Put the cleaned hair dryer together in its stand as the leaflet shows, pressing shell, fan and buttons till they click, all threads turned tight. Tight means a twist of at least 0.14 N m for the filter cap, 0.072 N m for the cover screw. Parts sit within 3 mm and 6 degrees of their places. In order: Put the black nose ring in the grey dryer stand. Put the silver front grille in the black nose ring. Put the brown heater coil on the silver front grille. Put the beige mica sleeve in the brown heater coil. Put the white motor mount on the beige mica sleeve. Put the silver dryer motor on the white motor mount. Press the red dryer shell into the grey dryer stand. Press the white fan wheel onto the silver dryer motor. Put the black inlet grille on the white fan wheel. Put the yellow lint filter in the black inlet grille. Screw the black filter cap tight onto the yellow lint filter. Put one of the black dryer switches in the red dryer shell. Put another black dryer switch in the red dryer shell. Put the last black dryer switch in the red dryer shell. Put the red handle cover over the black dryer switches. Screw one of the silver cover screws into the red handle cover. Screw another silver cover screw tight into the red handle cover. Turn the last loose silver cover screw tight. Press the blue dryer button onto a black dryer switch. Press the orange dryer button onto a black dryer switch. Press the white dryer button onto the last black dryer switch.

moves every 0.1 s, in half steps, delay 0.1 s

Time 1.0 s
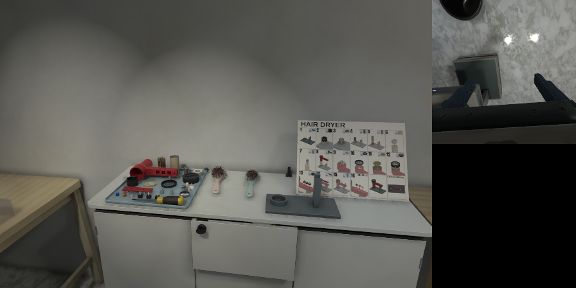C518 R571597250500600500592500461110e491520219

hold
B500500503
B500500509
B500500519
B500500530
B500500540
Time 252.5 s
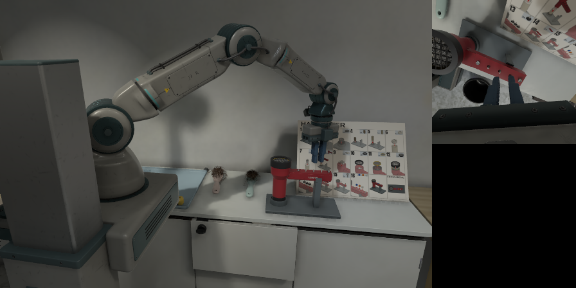C518 R587594487500600500589500545015e515498451

R524506495500408498500
R524506495500408498500
R524508495500412498500
R524512495500426498500
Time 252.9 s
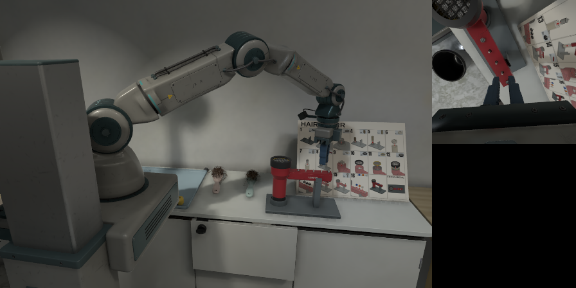C518 R592595486500600500545500589015e519505448

R520516495500444498500
R516522496500470500500
R510526497500490500500
R506518499
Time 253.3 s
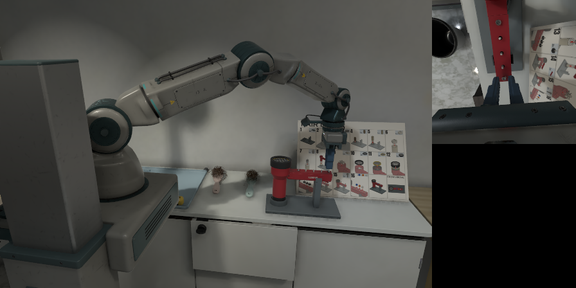C518 R595600485500600500521500598015e522511447

R500508500
hold
hold
hold
R500506500
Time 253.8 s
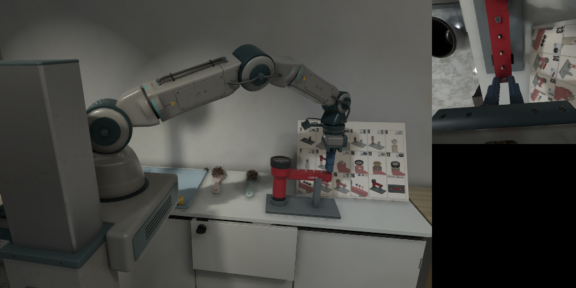C518 R595601485500600500521500598015e522511447

R500512500
hold
hold
R498500500
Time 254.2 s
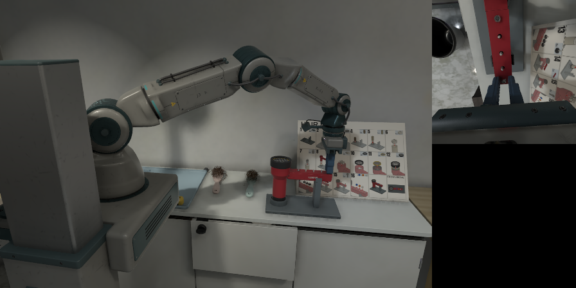C518 R595602485500600500521500598015e522512448

R498500500500500500485
R500500500
hold
hold
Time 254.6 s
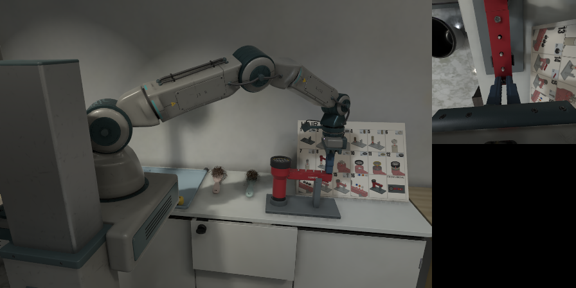C518 R595602486500600500521500598008e522512448

R500500500500524500500
R500500500500568500500
R500500500500604500500
R500500500500618502500
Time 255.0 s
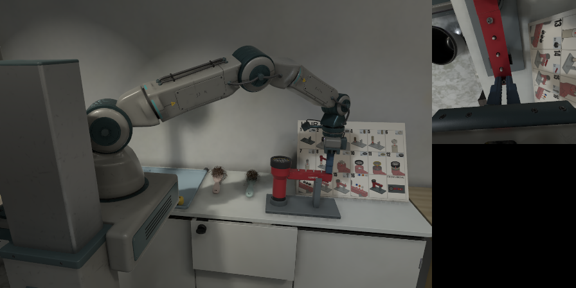C518 R595602486500600500549500587008e521511450

R500500500500620502500
R500500500500620502500
R500500500500620500500
R500500500500620500500
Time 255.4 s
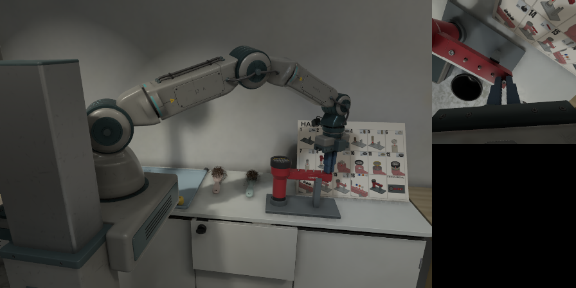C518 R595602486500600500598500522008e520511454

R500500500500620500500
R500500500500620502500
R500500500502620502500
R500500500502620500500
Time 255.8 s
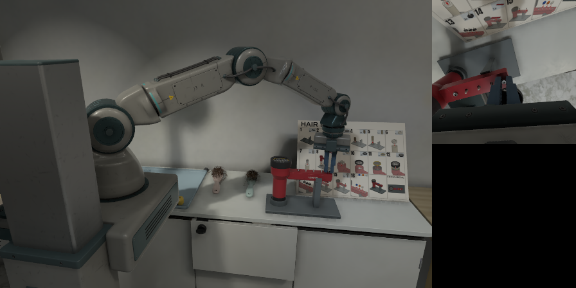C518 R595602486500600500581500442008e518511458

R500500498500620500500
R498500500500618502500
R498500500500618502500
R498500500500620502500
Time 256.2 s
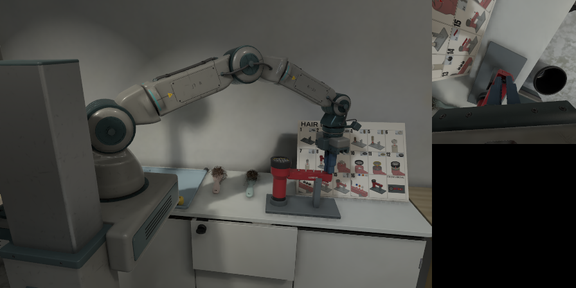C518 R595602486500600500512500401008e516511463

R500500498500620502500
R500500500502620502500
R500500500500620500500
R500500500500620500500
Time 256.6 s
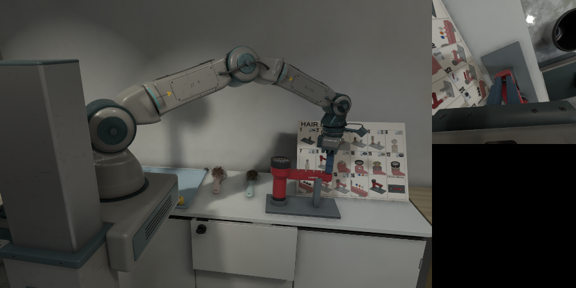C518 R595602486500600500434500425008e515512467

R500500500500620500500
R500500498500620500500
R500500498500620500500
R500500500500620500500
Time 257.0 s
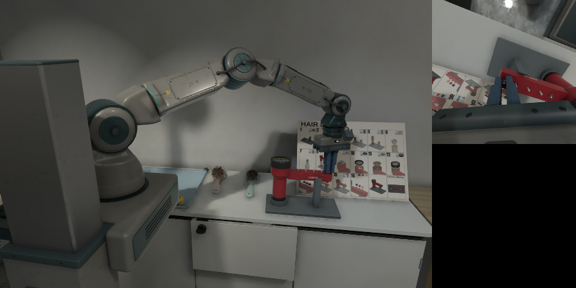C518 R595602486500600500400500499008e513514470

R500500500500620500500
R500500500500620500500
R500500500500594500500
R500500498502550500500
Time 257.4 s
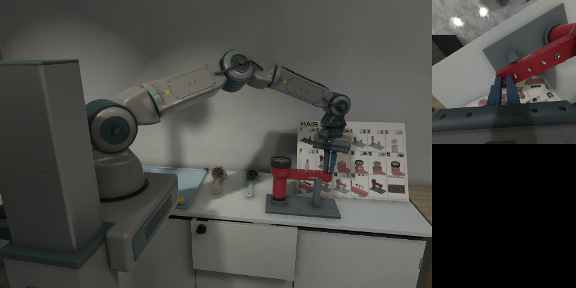C518 R595602486500600500432500573008e512516474

R500500500502514500510
R500500500500502500507
hold
R500500500
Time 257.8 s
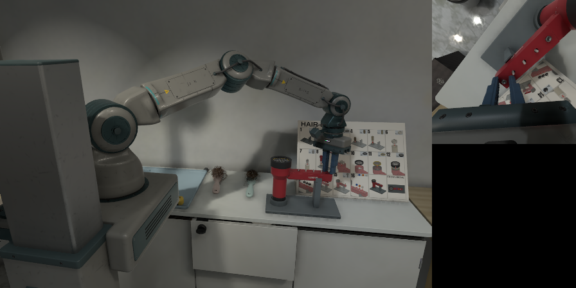C518 R595602486500600500442500581015e512516474

R500500500500474500500
R500500500500430500500
R500500500500394500500
R500500500500382500500
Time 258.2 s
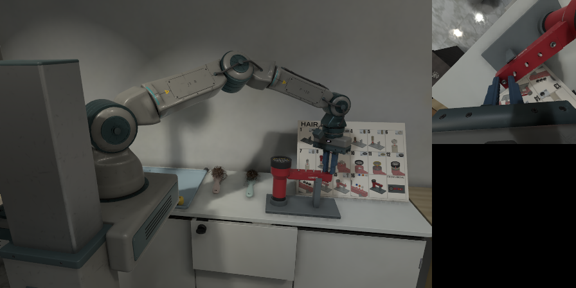C518 R595602486500600500420500560015e513515472

R500500500500380498500
R500498500500380498500
R498498500500380500500
R500500500500380500500
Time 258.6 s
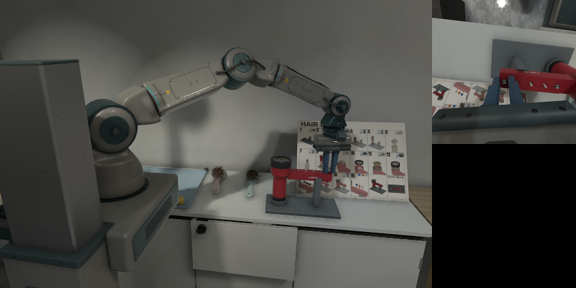C518 R595602485500600500402500480015e514513468

R500502500500380500500
R500500500500380498500
R500498500500380498500
R500498500500380498500
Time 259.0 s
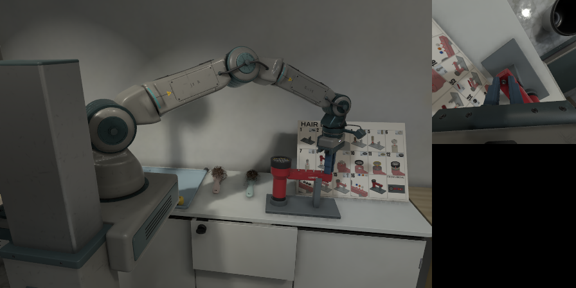C518 R595603486500600500449500414015e516511464

R500500500500380500500
R498500500498382500500
R498500500498382498500
R500500500500380498500
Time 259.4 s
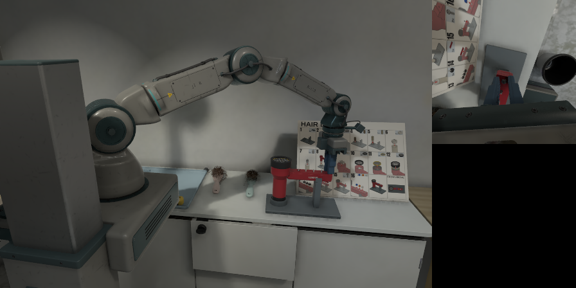C518 R595603485500600500529500404015e517510460

R500500500500380500500
R500500500500380500500
R500500500500380498500
R500500500500380498500
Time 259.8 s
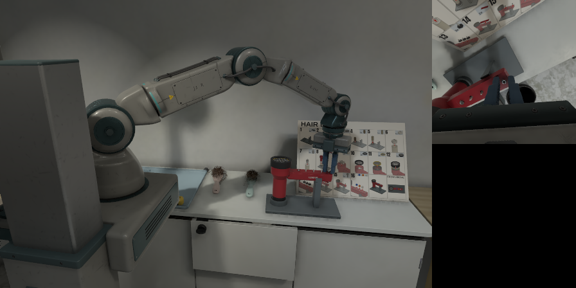C518 R595603486500600500591500458015e519510456

R500500500500380498500
R500500502498380500500
R500500500498380498500
R498500500500380498500
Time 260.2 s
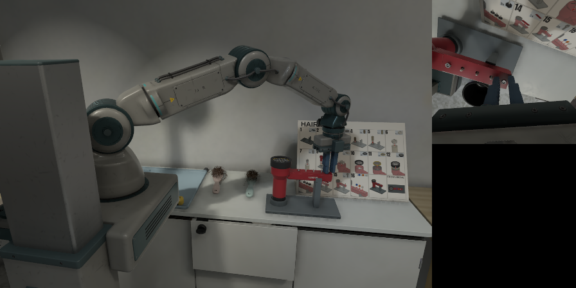C518 R595603486500600500592500540015e521511452

R500498498500382500500
R500498500500382500500
R500500500500406500500
R500500500500448498500
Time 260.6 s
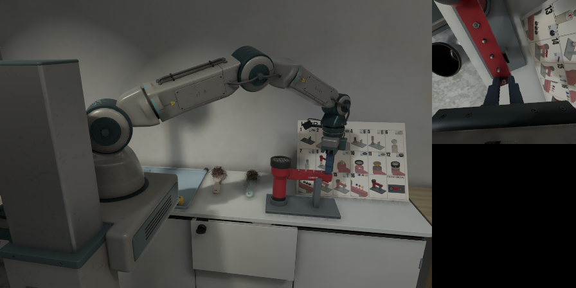C518 R595603486500600500533500594015e522512448

R500500500
hold
hold
hold
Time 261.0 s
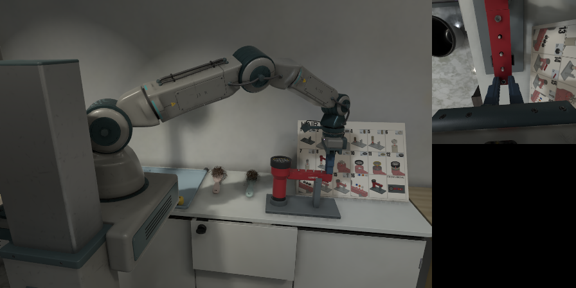C518 R595603486500600500520500598015e522512448

R500498498500500500485
hold
hold
hold
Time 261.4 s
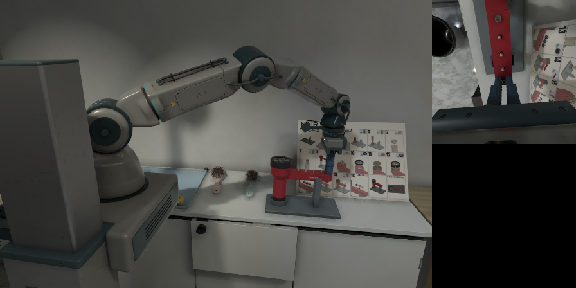C518 R595603485500600500520500598008e522512447

R500500500500508500500
R500500500500548502500
R498500500500590502500
R498500500500614500500
R498500500500618500500
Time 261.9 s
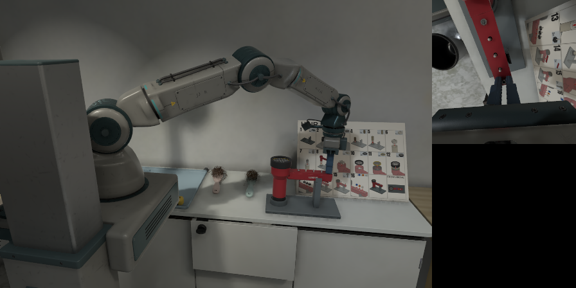C518 R595603485500600500558500582008e521511450

R500500500500620502500
R500500500502620502500
R500500500500620502500
R498500500500620500500
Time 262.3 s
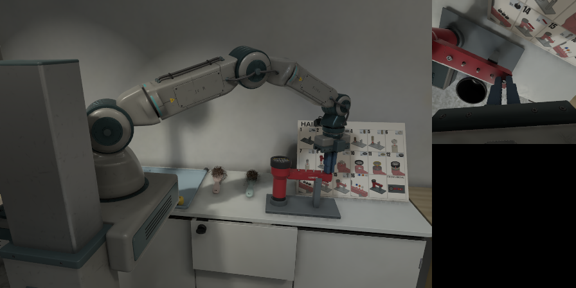C518 R595603485500600500599500512008e520511454

R500500500500620500500
R500500498500620500500
R500500498500620502500
R500500498500620502500
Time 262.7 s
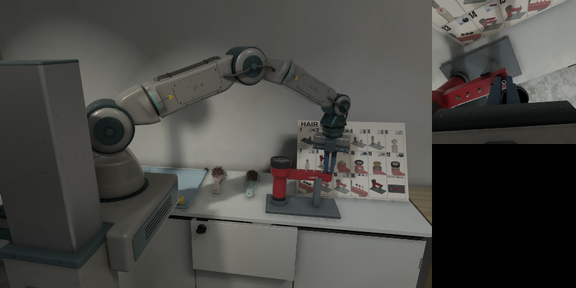C518 R595603486500600500575500434008e518510459

R498500498500620502500
R498500498500620502500
R498500498500620502500
R500500498500620502500
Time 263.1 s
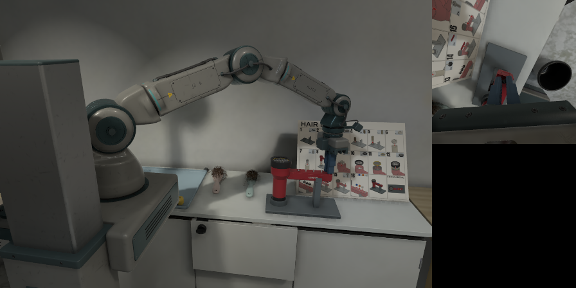C518 R595603486500600500501500400008e516511463

R500500498500620500500
R500500498500620500500
R500500498500618500500
R500500498500618502500
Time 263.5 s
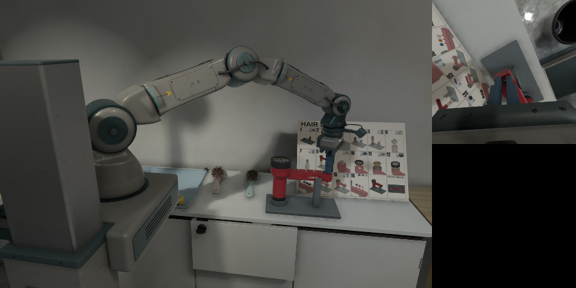C518 R595603486500600500426500432008e515512467

R500500498500620500500
R500500498500620500500
R500500498500620500500
R500500498500620502500
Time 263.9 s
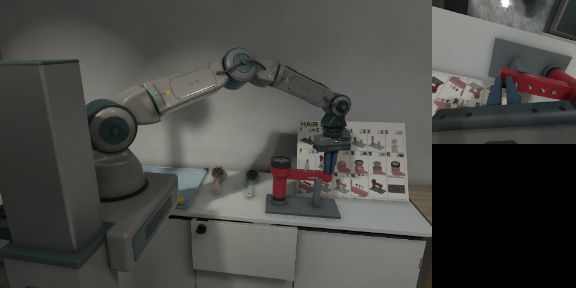C518 R595603486500600500400500509008e513514471

R500500498500620502500
R500500498500612500500
R500500498500574500500
R500500498500530500510
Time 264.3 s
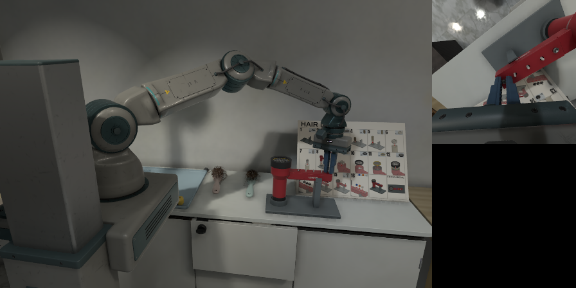C518 R595603486500600500437500577008e512516473

R500500498498506500507
hold
R498500502500498500500
R498500502500490500500
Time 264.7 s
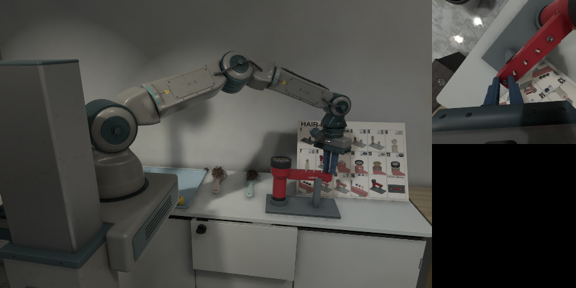C518 R595603485500600500442500581015e512516474

R500500500500452500500
R500500500500410500500
R500500498500386500500
R500500500500382498500
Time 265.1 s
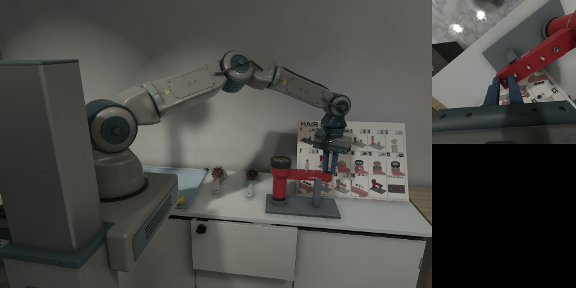C518 R595603485500600500414500551015e513515471

R500500500500380498500
R500500500500380500500
R500500498500380500500
R500500500500380500500
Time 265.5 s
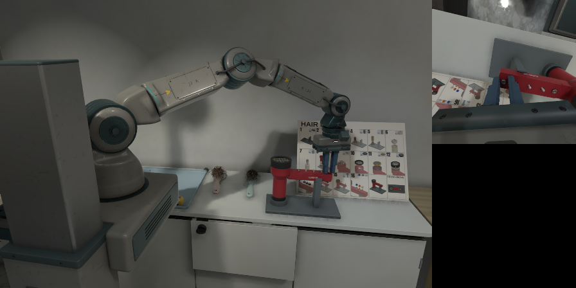C518 R595603485500600500404500470015e514513468

R500500500500380498500
R500500500500380498500
R500500500500380500500
R500500500500380500500
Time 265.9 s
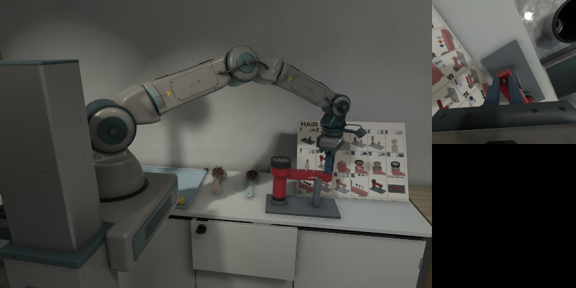C518 R595603485500600500458500409015e516511464

R500500500500380498500
R500498500500380498500
R500498500500380498500
R500500502500380500500
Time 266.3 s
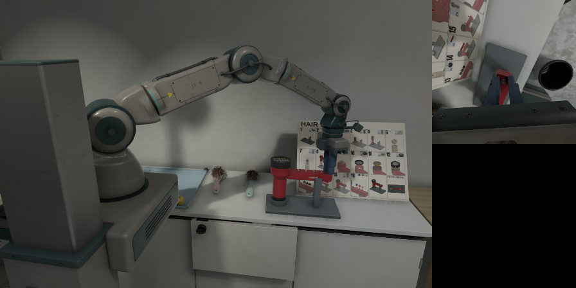C518 R595603485500600500540500408015e518510459

R500500500498380500500
R500500500498380498500
R500500500500382498500
R498500500500382498500
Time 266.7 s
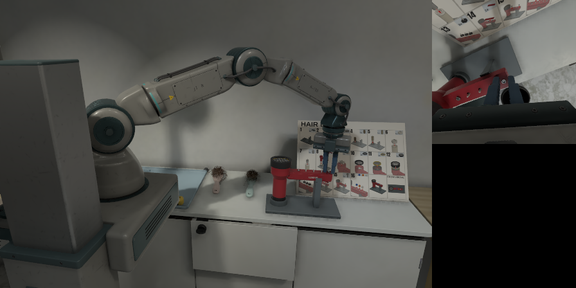C518 R595603485500600500595500468015e519510455

R500500500500380500500
R500498500500380500500
R500498500500380498500
R498500500500380498500
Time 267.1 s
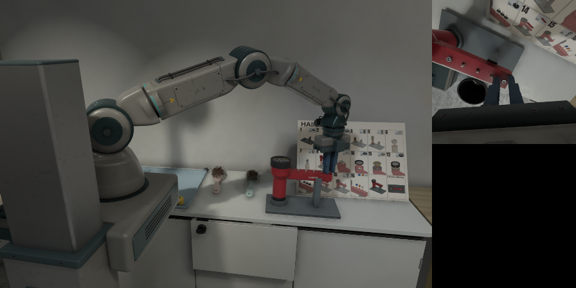C518 R595603485500600500587500549015e521511451

R498500500500380498500
R500500500500388500500
R500498500500428500500
R500500500500470500500
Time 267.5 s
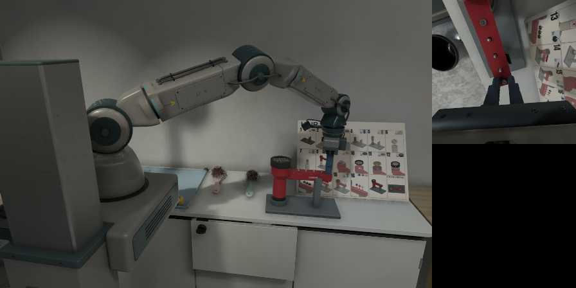C518 R595603485500600500526500597015e522512447

R500500500
hold
hold
hold
R500498502500500500485
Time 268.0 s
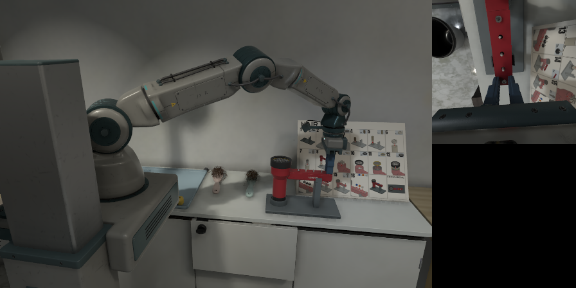C518 R595603485500600500521500598015e522512447

hold
R500500500
hold
R500500500500508500500
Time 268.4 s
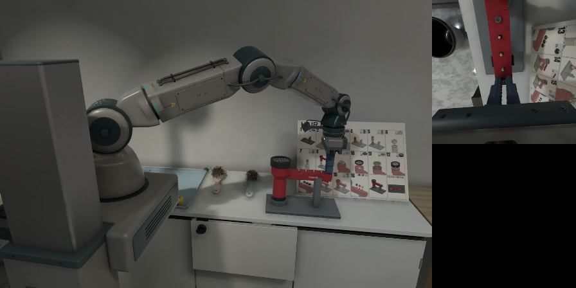C518 R595603486500600500521500598007e522512447

R500500500500546500500
R500500500500590500500
R500500500500614500500
R500500500500620502500
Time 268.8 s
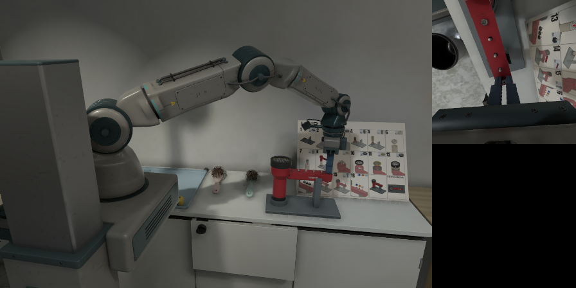C518 R595603486500600500558500582007e521511450

R500500498500620502500
R500500498500620500500
R500500500500620500500
R500500500500620502500
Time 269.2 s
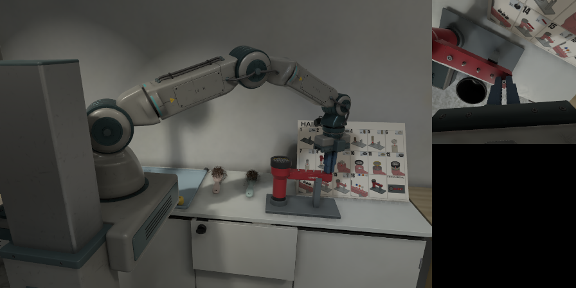C518 R595602485500600500599500512007e520510454

R500500500500620502500
R500502500500620502500
R500502498500620500500
R500502498500620500500
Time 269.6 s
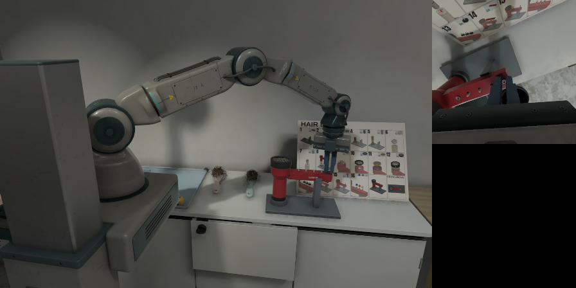C518 R596602486500600500575500434007e518511459

R500502498500620502500
R498502498500618502500
R498502498500618502500
R498502500500620502500
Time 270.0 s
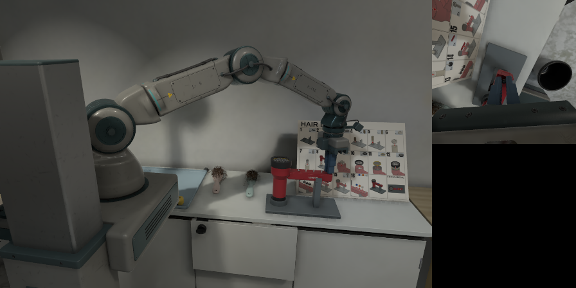C518 R596602486500600500502500400007e516511463

R500502500500620502500
R500502498500620502500
R500502498500620500500
R500502498500620500500
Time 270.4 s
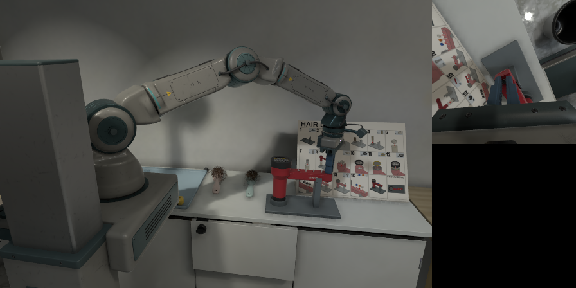C518 R596602486500600500427500432007e515513467

R500502498500620500500
R500502498500620502500
R500502498500620502500
R500502498500620502500
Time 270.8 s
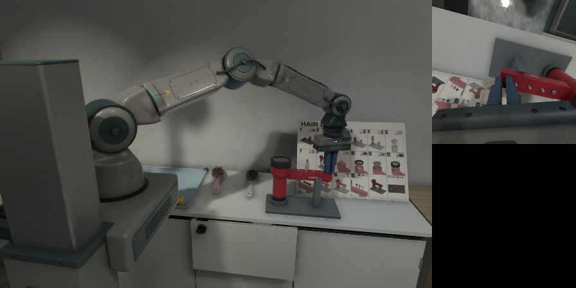C518 R595602486500600501400500509007e514514470

R500502498500620500500
R500502498498612500500
R500502498498572500500
R500502498500530500510
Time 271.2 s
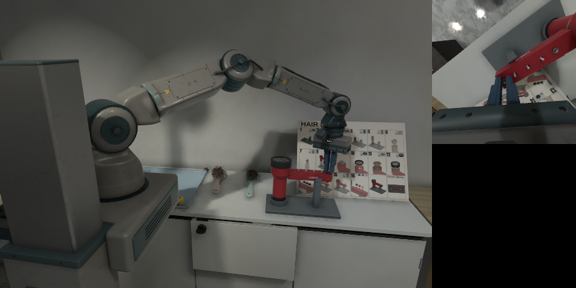C518 R595602486500600500437500577007e512516473

R500502498500506500508
hold
hold
R500500502500490500500
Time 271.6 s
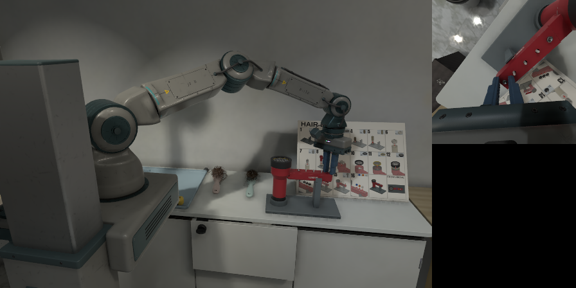C518 R595603485500600500442500581015e512516473

R500500502500452500500
R500500500500410500500
R500500500500386498500
R500500500500380498500
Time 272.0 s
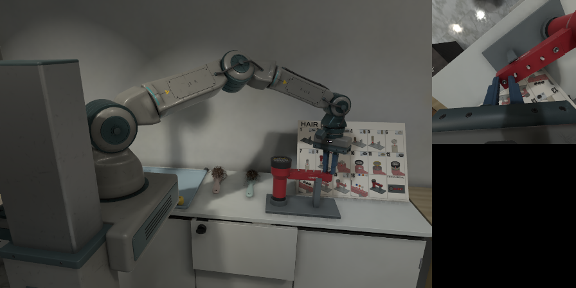C518 R595603485500600500414500551015e513515471

R500500500500380498500
R500500500500380500500
R500500498500380500500
R500500500500380500500
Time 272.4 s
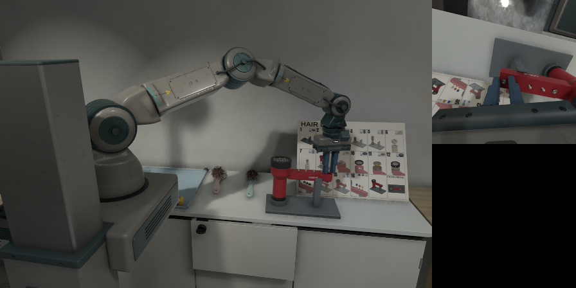C518 R595603486500600500405500470015e515513468

R500500500500380498500
R500500500500380498500
R500500500500380498500
R500500500500380500500
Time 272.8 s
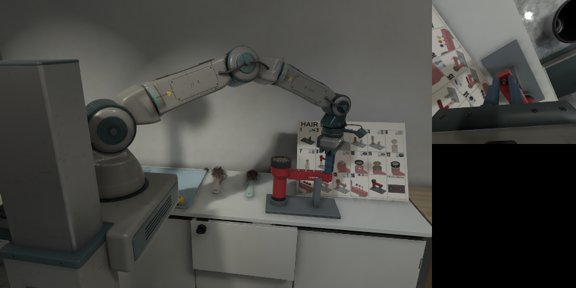C518 R595603485500600500458500409015e516511464

R500500500500380498500
R500500500500380498500
R500500500498382498500
R500500500498382500500
